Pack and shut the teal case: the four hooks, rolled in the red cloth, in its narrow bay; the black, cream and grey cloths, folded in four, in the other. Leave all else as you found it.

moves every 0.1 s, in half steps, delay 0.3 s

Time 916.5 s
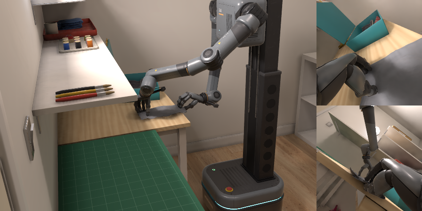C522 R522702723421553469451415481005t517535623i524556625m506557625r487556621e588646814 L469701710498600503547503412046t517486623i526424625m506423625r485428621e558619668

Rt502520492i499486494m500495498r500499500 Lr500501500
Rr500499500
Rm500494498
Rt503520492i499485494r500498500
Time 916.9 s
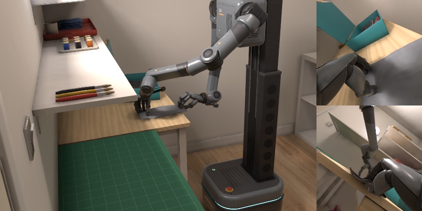C522 R522701723421553469451415481000t517540622i524554624m506554623r487551621e588646814 L469701710498600503547503412045t517486623i526425625m506425625r485430621e558619668

hold
Ri499484493m500493497
Rt503520491r500499500
Ri499483493r500499500
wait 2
R500498500501500498500t503521491 L501498498
R500494500502500497500m500493497r500499500 L501490498
R498490499502500494500 L501482498i500501500m500501500r500501500
R498486499502500494500 L503476499
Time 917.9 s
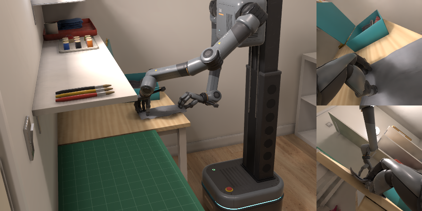C522 R522701723421553469451415481000t516541622i524554625m506554624r487549621e588646814 L469701710498600503547503412045t517486623i526425625m506425624r485430621e558619668

R500484500502500494500m500493497 L501476498t500503500i501494500m500494500r499489500
R501482498503500492500 L499478497t500501500i500496500m500496500r499490500
R498480499503500492500 L499478497t500504500i501494500m500494500r499489500
R498476499503500492500 L502478494t500501500i500498500m500498500r500496500
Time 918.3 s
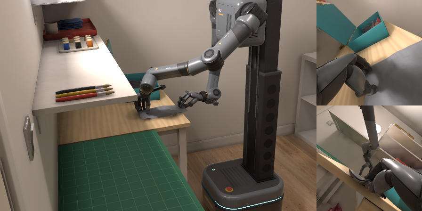C522 R522700723423556470448417479000t516541622i524554625m506553624r487548621e589646816 L470697710498600503547503412043t517485623i526426625m506425624r485431621e559619665

R500472500504500491500 L502480494502498501500t500502500i500498500m500498500r500498500
R500468500505500489500 L503480492
R500464500505500489500 L504480491502496501500
R498462499503500488500 L504480486502496501500t500499500m500501500r500501500
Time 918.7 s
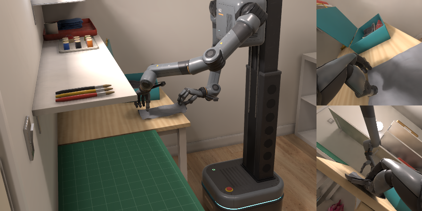C522 R522695723427561471443421478000t516541622i524554625m506553624r487548621e592645819 L470692709498600503547503412052t517487623i527420625m506419625r484419621e560618662

R499460497504502486500 L504482486504496501500i500501500
R499458497506502484500e548494493 L506482484504494501500m500501500e513494473
R499456497506502484500e552494487 L507482486503494502500
R501456498506500484500 L507482483503494502500t500499500r500501500
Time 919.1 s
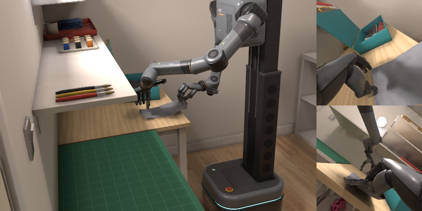C522 R522688723433569473436427475000t516541622i524554625m506553624r487548621e597643822 L470688707497600504549505413053t517488623i527419625m506419625r484419621e563618657

R500456500507500486500 L506482480503492502500i500501500m500501500
R498458499507500486500 L506482480505492503500m500501500
R499460497504500486500 L508484481505494503500t500496500i500503500m500501500
R501462498504502486500 L506484480503494502500t500499500i500501500r500501500
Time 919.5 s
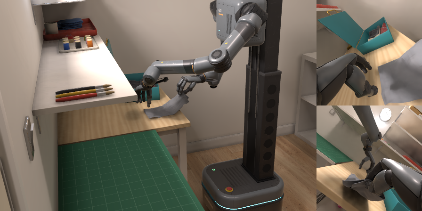C522 R522678723441577477428437472000t516541622i524554625m506553624r487548621e608642820 L471684704495600507553508415051t517487623i527420625m506420625r484420621e566617651

R500466500506502487500e509502479 L506486480503494502500t500496500i500502500m500502500
R498470499506500487500e486508493 L506486480503492502500t500500501m500501500r500501500
R499474497506500487500e484508494 L508486481503492502500t500501500i500501500
R500480500505500489500 L509486479504494501500t500501500m500501500r500501500
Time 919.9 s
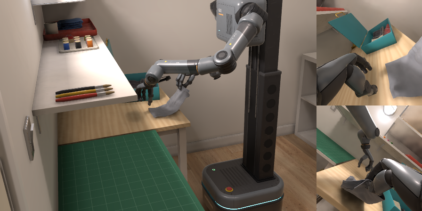C522 R522669723450584480421446470000t516541622i524554625m506553624r487548621e616640814 L473680700492599510557512419047t517484623i526422625m506421625r484420621e571617646

R501484498506500492500 L509488479504494501500
R503490499504500493500e487506498 L509490479503494502500t500499500m500501500r500501500
R504496501502500494500e486504503 L510490478502496504500
R505500503502502494500 L512490479503496502500r500501500
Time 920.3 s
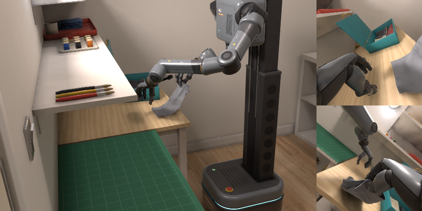C522 R522664723458589483417454469000t516541622i524554625m506553624r487548621e614642812 L474677695490599512561515422046t517485624i526423625m506422625r485421621e575617642

R509502504502502494500 L513490477503494502500t500499500
R515506503 L515490474505494503500r500501500
R517508504502500497500 L517492471505494503500t500495500i500503500m500501500
R518508505503500495500 L519490472503494502500t500499500i500501500r500501500
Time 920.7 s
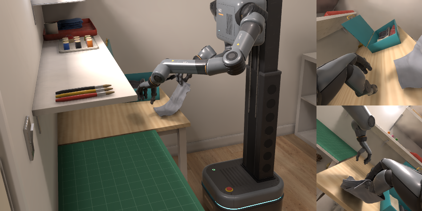C522 R523663723462591486414459468000t516541622i524554625m506553624r487548621e612642811 L477675690488598514564518425045t517484624i526423625m506423625r485422621e580616638

R518508505502502494500 L519492472503496502500t500496500i500502500m500502500
R518508505 L518494473503496502500t500501500m500501500r500501500
R518508505501500498500 L516494477503496502500
R518510505501500498500 L514494478502496501500t500501500r500501500
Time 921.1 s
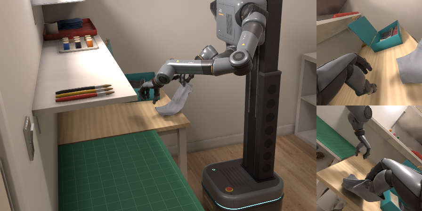C522 R527664724465593487413463468000t516541622i524554625m506553624r487548621e615641812 L480672684485597516567522429041t517481624i526424625m506423624r485423621e586616634

R514508504501500498500 L512494482501496503500
R509508504501500498500 L509498487
L504500493
R502502501
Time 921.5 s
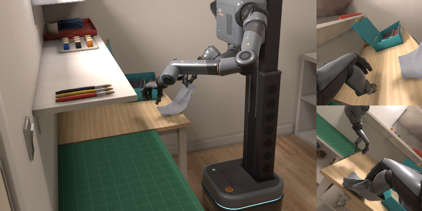C522 R531666725467594488412465468000t516541622i524554625m506553624r487548621e617640813 L484671679482597518569525432041t517482624i526425625m506425624r485424621e592615631

L500500500
hold
hold
hold
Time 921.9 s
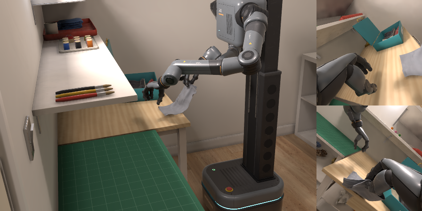C522 R532667725468594489412466468000t516541622i524554625m506553624r487548621e618639814 L485670677481597518569526432041t517482624i526425625m506425624r485424621e594614630

R500494500501502498500
R503488499501502496500
R503488499501502496500
R501490498501502496500
R498496499502502494500e489506495
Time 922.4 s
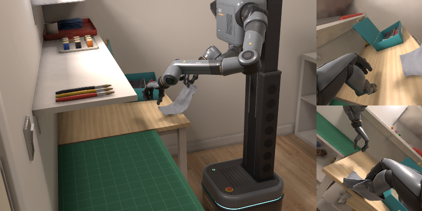C522 R532666726469594489411467469000t516541622i524554625m506553624r487548621e618639813 L485670677481597518569526432041t517482624i526425625m506425624r485424621e594614630

R496504499504500493500e478510500
R493514500504500493500e474512499
R489518498503502492500e475512498
R488522497501502491500e476510493
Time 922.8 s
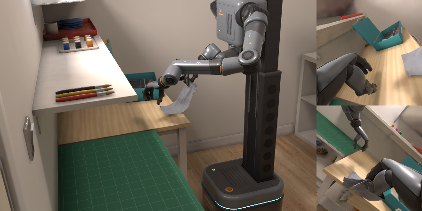C522 R532665725472596490409471470000t516541622i524554625m506553624r487548621e618640812 L485670677481597518569526432041t517482624i526425625m506425624r485424621e594614630

R486524496501502491500e468512498
R483526496504500491500e457514500
R481526497504500491500e462512496
R481524497504502491500e462512496
